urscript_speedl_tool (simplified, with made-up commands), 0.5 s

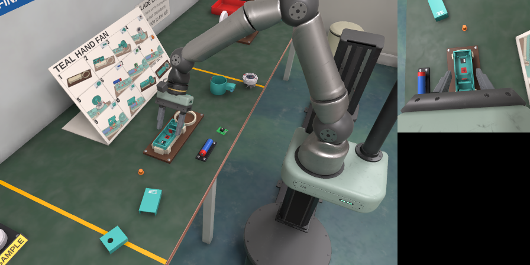R -96 716 769, -21 87 -44, -90 0 44, 59. Base. Camera 775, 0 69 72, 100 0 0

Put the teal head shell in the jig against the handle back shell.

speedl(in_tool([-0.145, -0.031, -0.133, -0.25, -0.03, 0.47]), a=5)
rq_move(47)
set_base([0.000, 0.000, 0.000])
